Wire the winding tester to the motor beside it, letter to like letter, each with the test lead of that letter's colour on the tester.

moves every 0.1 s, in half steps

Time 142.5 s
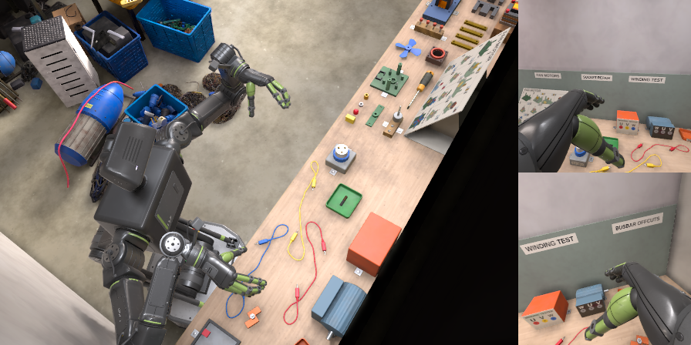C561 R461794334573563527546484413096t515488623i521606624m504606625r487607622l472604602e391789275 L473778452523564427410543510096t515512623i521394624m504394625r487393622l472396602e435830515

R498498498 L498498498
R498494498 L498494498
R498482498e500484500 L498482498e500484500
R498466500e500466500 L498466500e500468500
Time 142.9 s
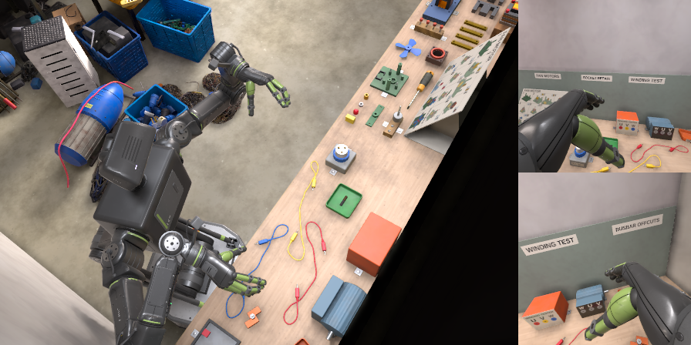C561 R461791334573563527546484413096t515488623i521606624m504606625r487607622l472604602e391788275 L473776452523564427410543510096t515512623i521394624m504394625r487393622l472396602e435828515

R500452500e500456502 L498452500e498454502
R500450498e502458502 L500448498e499448504
R498452498e500458500 L500450498e498452502
R498458498e500458500 L498456498e500458500
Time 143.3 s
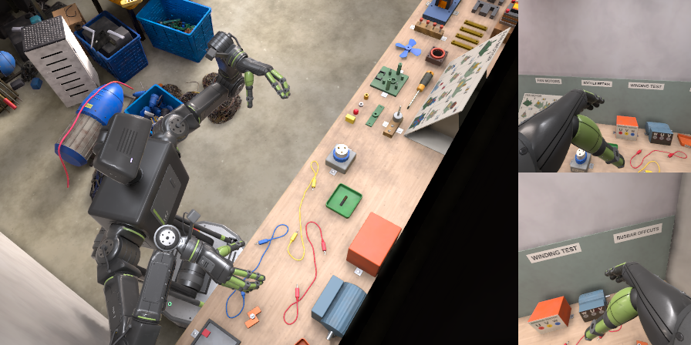C561 R461782334573563527546484413096t515488623i521606624m504606625r487607622l472604602e391778275 L473766452523564427410543510096t515512623i521394624m504394625r487393622l472396602e435818516

R498460498e500460500 L498460498e500462498
R498456498e500458500 L498456498e500458500
R498456498e500456500 L498456498e500458500
R498460500e500458500 L498458498e502462498
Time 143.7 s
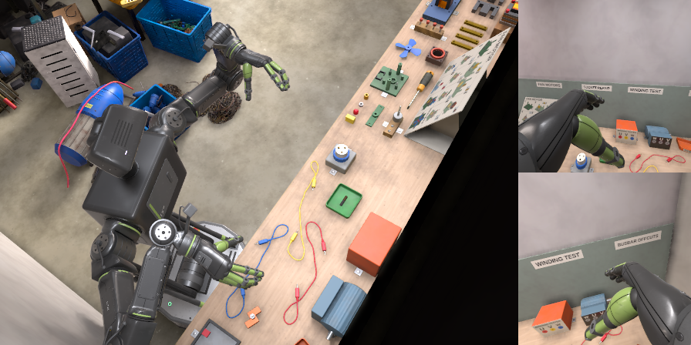C561 R462772334573563527546484413096t515488623i521606624m504606625r487607622l472604602e391769275 L473756452523564427410543510096t515512623i521394624m504394625r487393622l472396602e435809516

R498468500e500462498 L498468498e503472493
R498482498e500478498 L496482501e503486493
hold
R496500499
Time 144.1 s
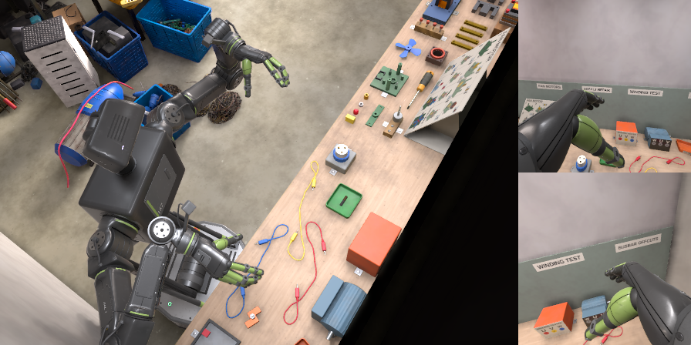C561 R462769334573563527546484413096t515488623i521606624m504606625r487607622l472604602e391764275 L473753452523564427410543510096t515512623i521394624m504394625r487393622l472396602e435805515

L496496499
hold
hold
B500504497
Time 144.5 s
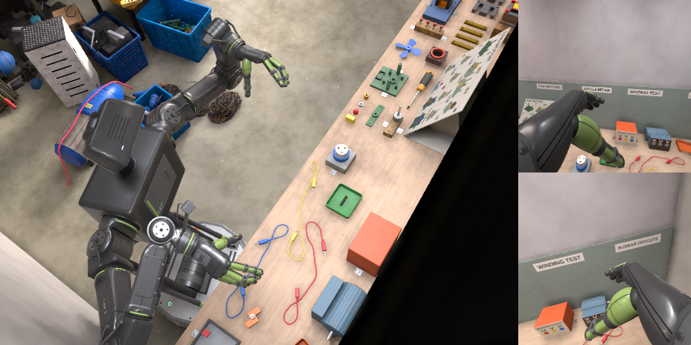C561 R461769334573563527546484413096t515488623i521606624m504606625r487607622l472604602e391764275 L473753452523564427410543510096t515512623i521394624m504394625r487393622l472396602e435805515

B501512491
B503523483
B505534475
B507543469
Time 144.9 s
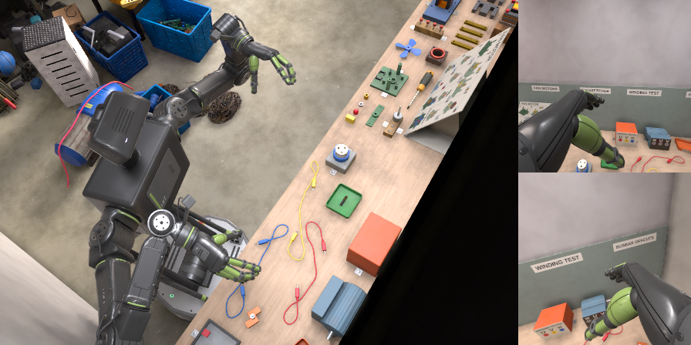C561 R461769337574563524542484411096t515488623i521606624m504606625r487607622l472604602e389764282 L478753454520565426411543514096t515512623i521394624m504394625r487393622l472396602e444805520

B508550464
B508555460
B509557457
B509557457
